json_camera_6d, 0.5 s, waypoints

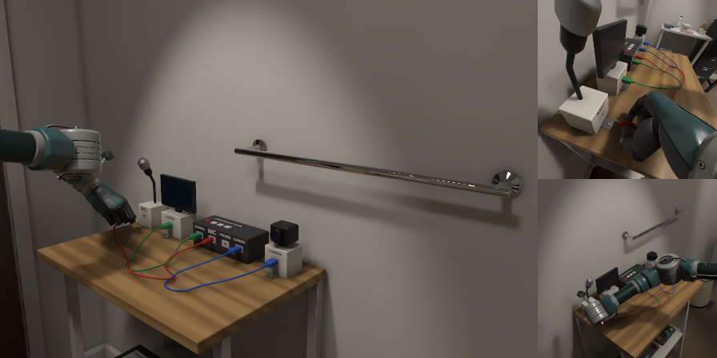R -405 128 1286, 30 79 54, 76 15 -64, 1, tips 18 35 106, 18 57 107, 6 45 63, -10 43 56, -22 42 51. Base. Camera 441, 1 -97 -22
{"arm": {"position": [-0.405, 0.128, 1.286], "rotation": [0.581, -0.599, 0.551, 0.757, 0.150, -0.636], "gripper": 0.001, "thumb": [0.018, 0.035, 0.106], "index": [0.018, 0.057, 0.107], "middle": [0.006, 0.045, 0.063], "ring": [-0.010, 0.043, 0.056], "little": [-0.022, 0.042, 0.051]}, "base": [0.000, 0.000, 0.000]}

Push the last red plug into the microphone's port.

{"arm": {"position": [-0.390, 0.123, 1.303], "rotation": [0.633, -0.552, 0.543, 0.717, 0.154, -0.680], "gripper": 0.000, "thumb": [0.019, 0.038, 0.105], "index": [0.019, 0.053, 0.106], "middle": [0.006, 0.044, 0.063], "ring": [-0.010, 0.042, 0.056], "little": [-0.022, 0.041, 0.051]}, "base": [0.000, 0.000, 0.000]}
